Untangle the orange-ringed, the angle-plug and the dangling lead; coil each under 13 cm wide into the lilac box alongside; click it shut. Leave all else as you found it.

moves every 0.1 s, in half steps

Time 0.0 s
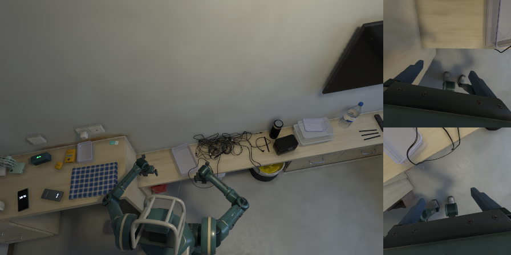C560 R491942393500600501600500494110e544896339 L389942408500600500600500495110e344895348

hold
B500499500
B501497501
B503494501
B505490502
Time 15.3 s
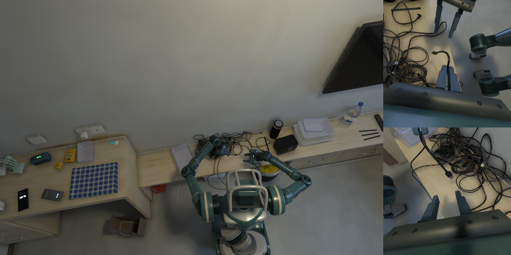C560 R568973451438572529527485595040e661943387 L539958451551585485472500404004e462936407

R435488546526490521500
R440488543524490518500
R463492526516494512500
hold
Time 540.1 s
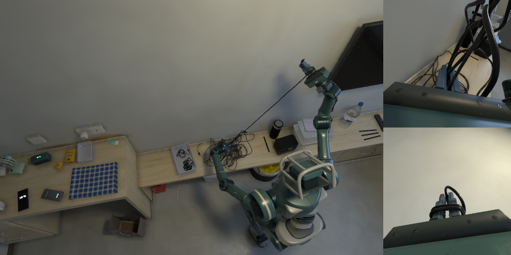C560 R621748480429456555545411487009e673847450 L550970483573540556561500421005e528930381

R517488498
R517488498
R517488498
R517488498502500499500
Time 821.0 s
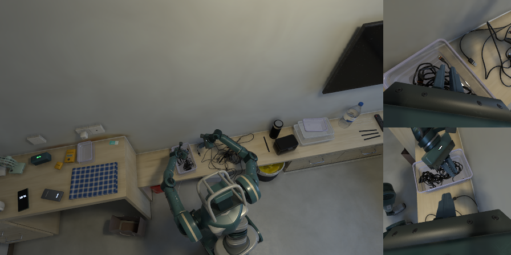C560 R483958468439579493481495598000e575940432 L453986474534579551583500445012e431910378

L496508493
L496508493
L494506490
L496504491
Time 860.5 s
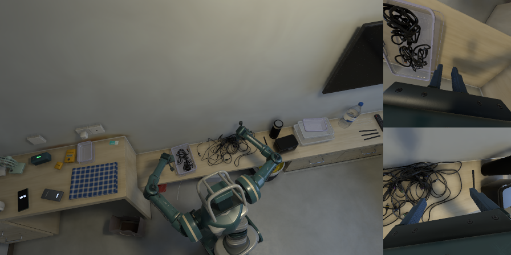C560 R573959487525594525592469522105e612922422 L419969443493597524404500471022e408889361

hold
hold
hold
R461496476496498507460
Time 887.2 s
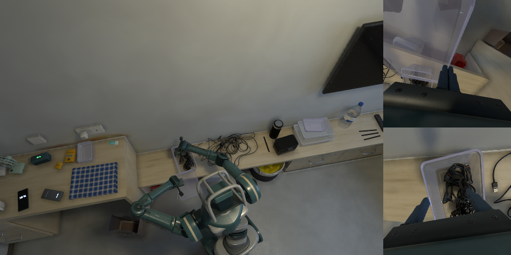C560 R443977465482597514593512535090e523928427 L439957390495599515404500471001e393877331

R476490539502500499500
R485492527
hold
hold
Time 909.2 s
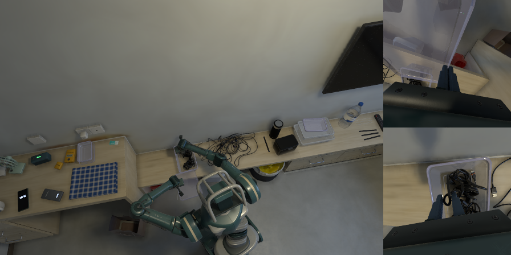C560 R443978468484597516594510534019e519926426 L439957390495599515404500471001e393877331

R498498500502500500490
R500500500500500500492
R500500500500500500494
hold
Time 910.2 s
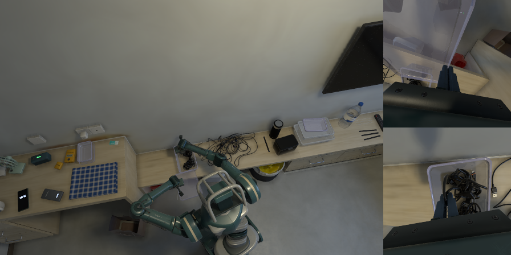C560 R443978468483597516594511534005e519926426 L439957390495599515404500471001e393877331

R508504492500484498500
R516508485500470498500
R521510482499464496500
R523512481499462496500e531512516
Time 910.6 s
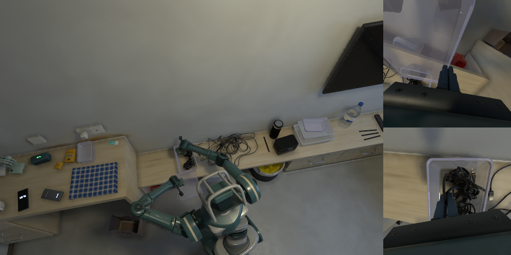C560 R445979466482598513586509550005e523929427 L439957390495599515404500471001e393877331

R523510481499462496500
R523512483499462496500
R519512482499464496500
R516514483501464496500
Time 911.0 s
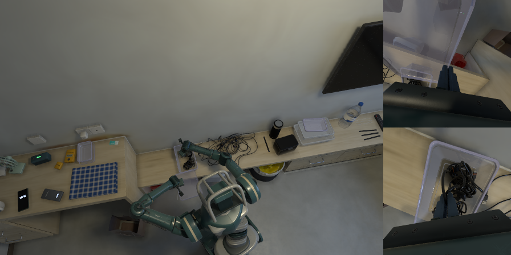C560 R450982462482598508570507571005e529931430 L439957390495599515404500471001e393877331

R513516487500470498500
R511518490500478498500
R506520491499488498500
R503522495
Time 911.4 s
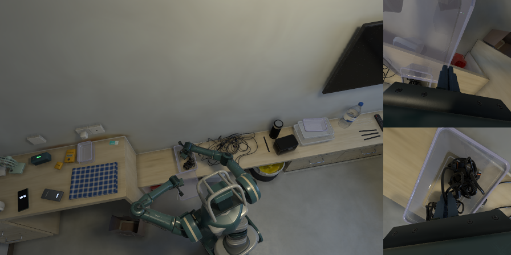C560 R452985460483598505557506582005e532933430 L439957390495599515404500471001e393877331

R500524498500500500500
R499528498
R497528497
R496526499
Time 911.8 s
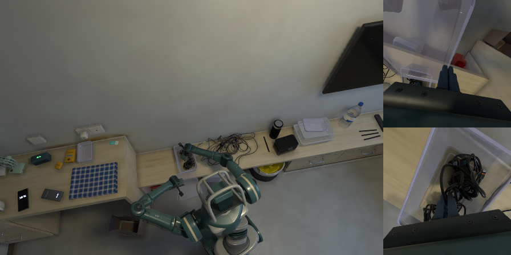C560 R452990459483598505557506582005e531935428 L439957390495599515404500471001e393877331

R498518500
hold
hold
R502504500
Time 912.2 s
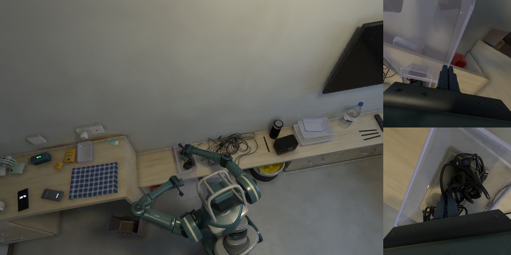C560 R451992459483598506557505582005e530936428 L439957390495599515404500471001e393877331

R502504500498500500540
R499504496
R494502492
hold
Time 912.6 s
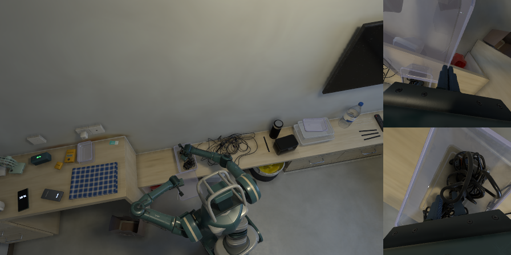C560 R451992458483598505557506582029e530936428 L439957390495599515404500471001e393877331

R499500498
hold
R500498500
R502484499
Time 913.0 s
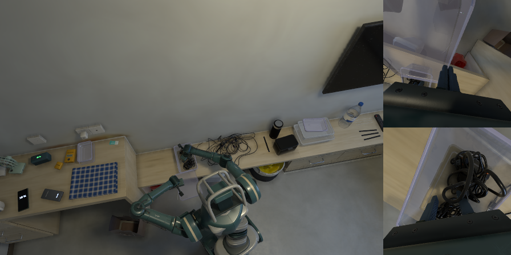C560 R451992458483598505557506582045e530936427 L439957390495599515404500471001e393877331

R506466499
R508456500
R509454498
R507454498
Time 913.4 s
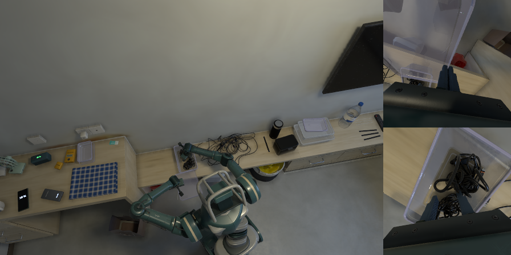C560 R452984458483598505557506582045e532934430 L439957390495599515404500471001e393877331

R506456499500502500500
R499462504500510500500
R489470512501520502500
R479480520501528504500e481480502
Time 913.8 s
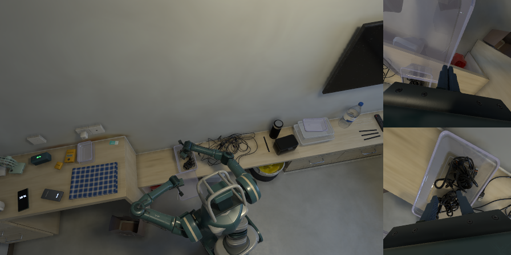C560 R452977458483598506560506579045e532931431 L439957390495599515404500471001e393877331

R474486524501534504500
R473488526499538504500
R474488523499536506500
R484492517501522504500
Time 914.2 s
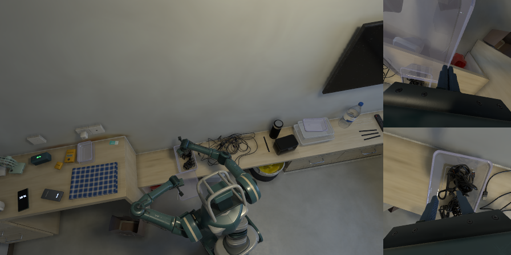C560 R447973463481598510580509560045e526927430 L439957390495599515404500471001e393877331

hold
hold
R500502500500500500500
hold
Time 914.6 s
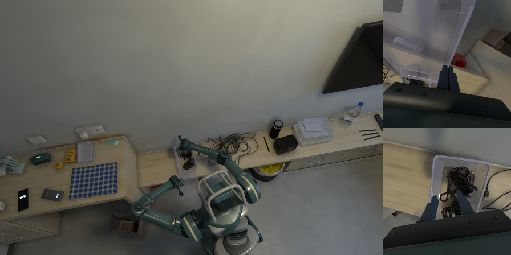C560 R446973464481597512582509557045e526927430 L439957390495599515404500471001e393877331

hold
R506500508498514500540
R514502518499526498540
R517502525499532498540
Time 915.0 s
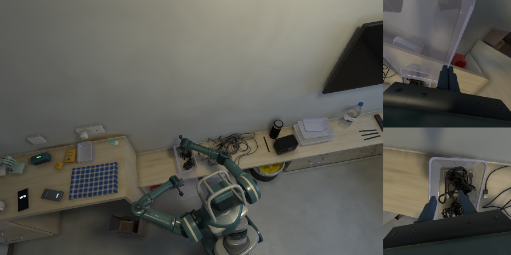C560 R447973466483598513587509549056e525927430 L439957390495599515404500471001e393877331

R517502525499534498540
R517502525499534496540
R517502523497530495536
R511502515499520498500
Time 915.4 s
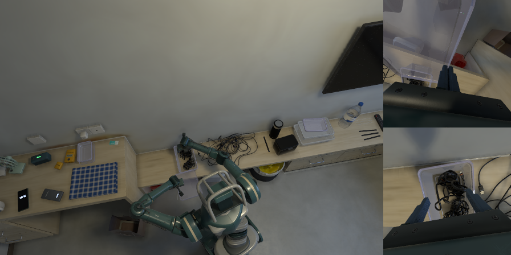C560 R450974471488598515595507530088e524925429 L439957390495599515404500471001e393877331

hold
hold
R500500500
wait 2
R500510500
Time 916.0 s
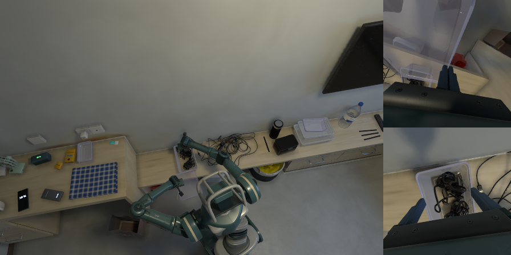C560 R451974472489598515597507524110e524925429 L439957390495599515404500471001e393877331

R501522502
R501528502
R502524500
R500514500
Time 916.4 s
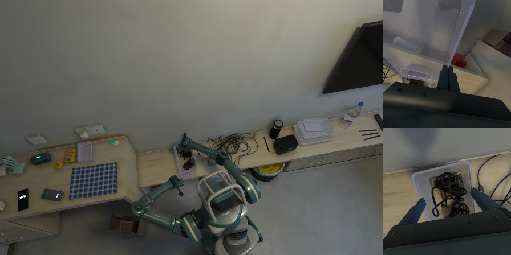C560 R451979472489598515597507524110e524927429 L439957390495599515404500471001e393877331

hold
R500500500
hold
R500502500
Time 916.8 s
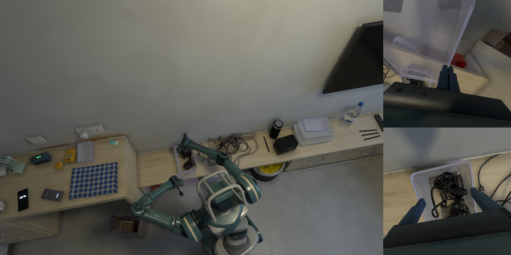C560 R451979472489598515597507524110e524927428 L439957390495599515404500471001e393877331

R500506500
R498510500
R500512500
R500512500
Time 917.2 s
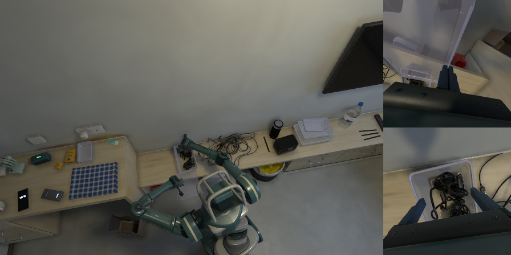C560 R451982472489598515597507524110e523928428 L439957390495599515404500471001e393877331

R500510500
R498510500
R498512500
R500500500
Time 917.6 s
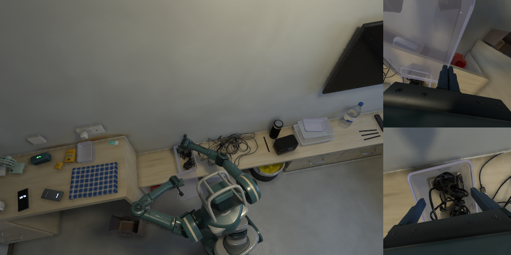C560 R451983472490598515597506524110e523928427 L439956390495599515404500471001e393877331

hold
hold
hold
hold
hold
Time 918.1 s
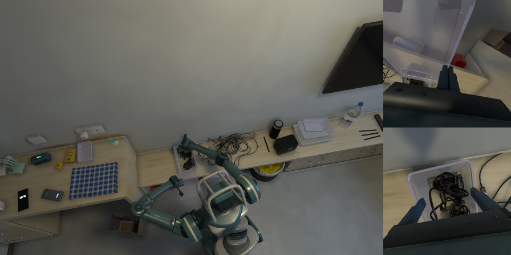C560 R452982472490598515597507524110e523928428 L439957390495599515404500471001e393877331

R498500500
R494500499
R490502498501500502500
R492506498
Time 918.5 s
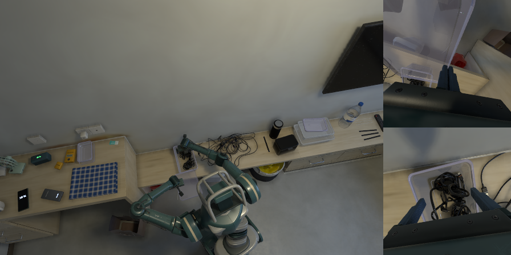C560 R450982472489598515597507524110e522928427 L439957390495599515404500471001e393877331

R496512499
R500500500
hold
hold
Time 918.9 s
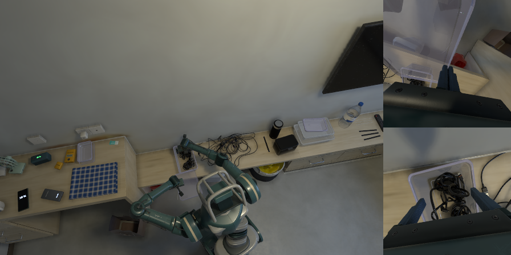C560 R450982472489598516597507524110e522928427 L439957390495599515404500471001e393877331

hold
hold
hold
R500498500
R498498500498500500500
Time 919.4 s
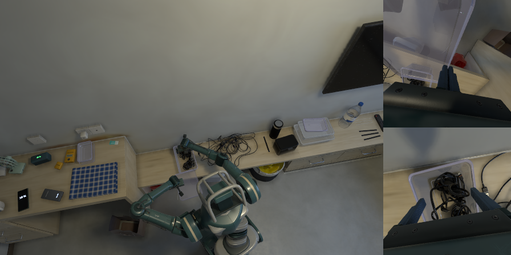C560 R450982472489598515597507524110e522928427 L439957390495599515404500471001e393877331

R496498499
R492498498
hold
hold
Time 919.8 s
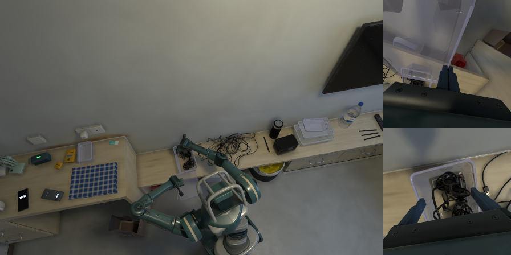C560 R449982472489598515597507524110e521927427 L439957390495599515404500471001e393877331

hold
hold
R500506500
R500510500
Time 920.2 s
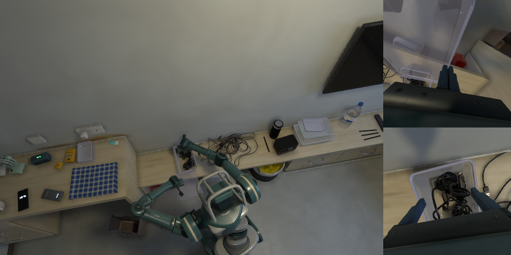C560 R449982472489598515597507524110e521927427 L439957390495599515404500471001e393877331

R498512500
R500512500
R500510500
hold
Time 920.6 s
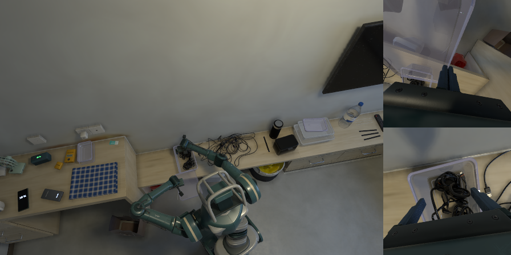C560 R449984472489598515597507524110e520928426 L439957390495599515404500471001e393877331

hold
hold
R500502500500500500460
R500502500500500500460
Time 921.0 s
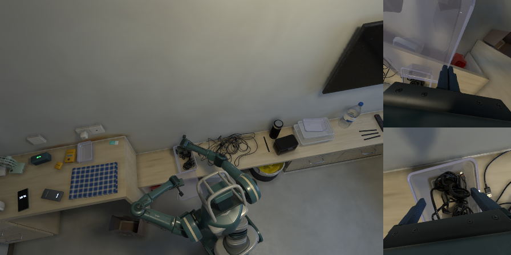C560 R449985472489598515597507524105e520928426 L439957390495599515404500471001e393877331

R500504500500500500460
R500502500500500500460
R500502500500500500460
R500502500500500500460
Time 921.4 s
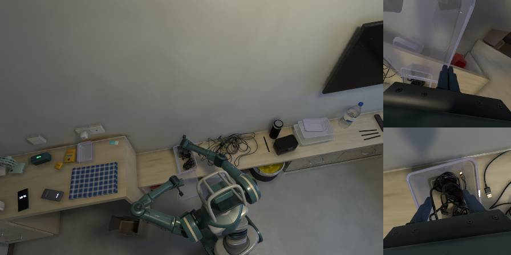C560 R449985472489598515597507524069e520928426 L439957390495599515404500471001e393877331

R500502500500500500460
R500500500500500500466
R500500500
hold
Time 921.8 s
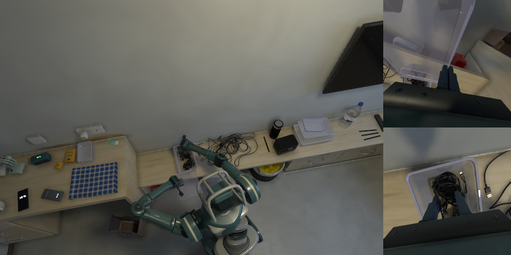C560 R449985472490598515597507524033e520928426 L439957390495599515404500471001e393877331

hold
R498500500500500500497
hold
hold
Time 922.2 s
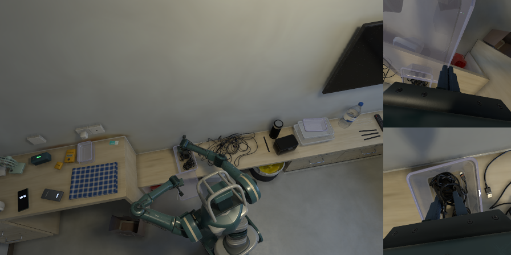C560 R449985472490598515597507524029e520928426 L439957390495599515404500471001e393877331

hold
R494500499500500500490
R490500498500500500490
R492500498500500502490
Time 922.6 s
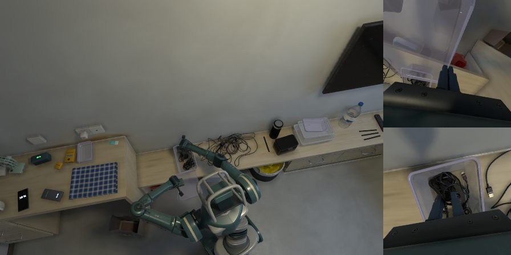C560 R448985471490598515597507524016e518927425 L439957390495599515404500471001e393877331

R498500500500500502490
R500502500500500500494
R500500500500500500495
R500500500
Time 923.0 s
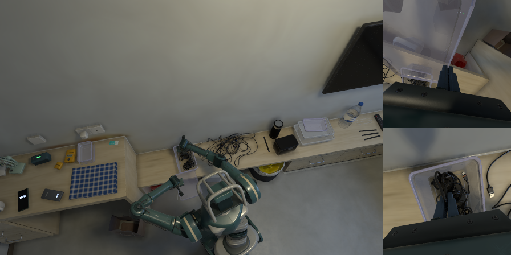C560 R448985471489598515597507524005e518927425 L439957390495599515404500471001e393877331

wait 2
R500500500500500500490
hold
R502504499
R505506497
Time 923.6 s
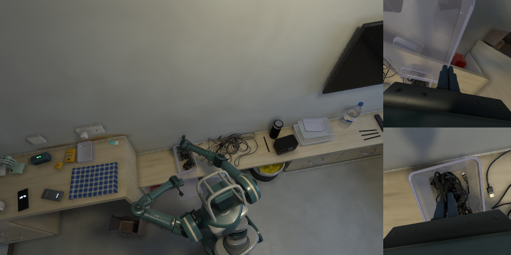C560 R448985471489598515597507524005e519927425 L439957390495599515404500471001e393877331

R509508496
R508508494
R508510494
R509510496
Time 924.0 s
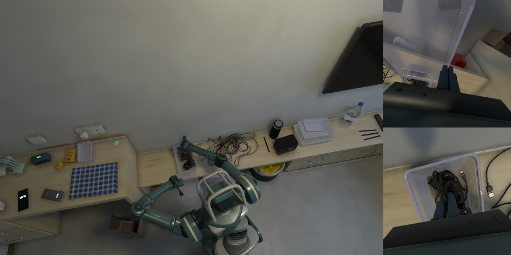C560 R449987470489598515597507524005e521930426 L439957390495599515404500471001e393877331

R509508496
R507508496
R507510496
R509510496
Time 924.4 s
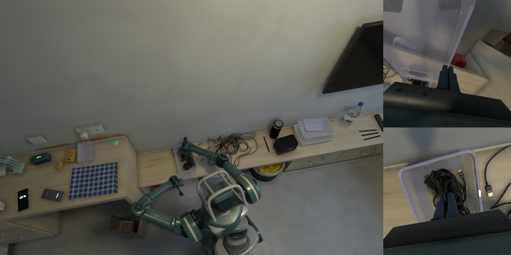C560 R451989470489598515597507524005e524932426 L439957390495599515404500471001e393877331

R507510496
R507508496
hold
hold
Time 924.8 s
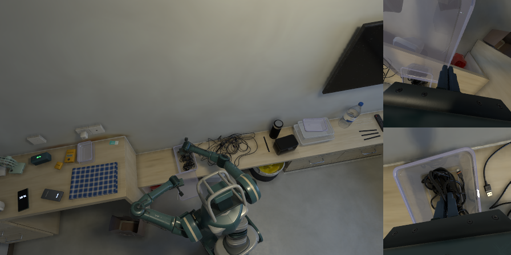C560 R452990469489598515597507524005e526934426 L439957390495599515404500471001e393877331

hold
R500498498500500500535
R500494498
hold
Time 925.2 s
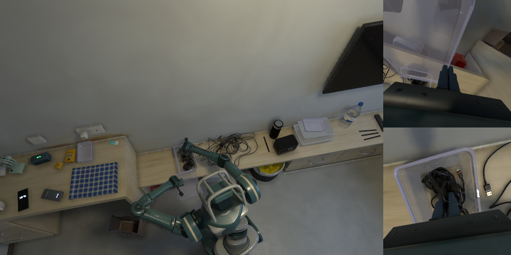C560 R452990469489598515597507524009e526934427 L439957390495599515404500471001e393877331

hold
hold
R500496500500500500513
R500482498
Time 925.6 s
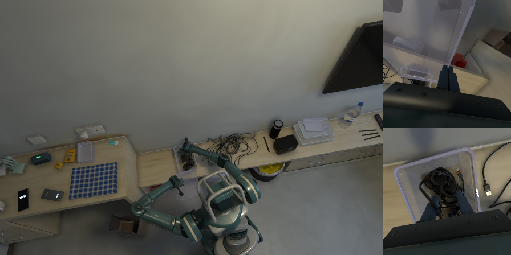C560 R453989469489598515597507524045e526934427 L439957390495599515404500471001e393877331

R503464495
R506456493
R503456495500500500540
R500456500500500500540
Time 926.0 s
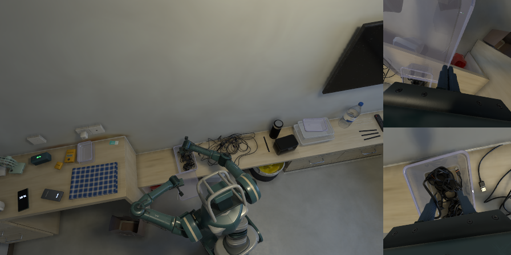C560 R453981467489598515597507524054e528932429 L439957390495599515404500471001e393877331

R492458508500500500536
R478460522500500502500
R466464531
R476478523
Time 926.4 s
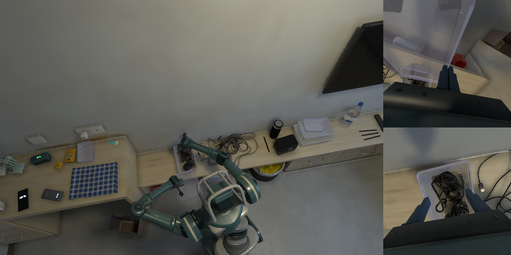C560 R449973471488598515597508524089e523926429 L439957390495599515404500471001e393877331

hold
R500500502
hold
hold
hold
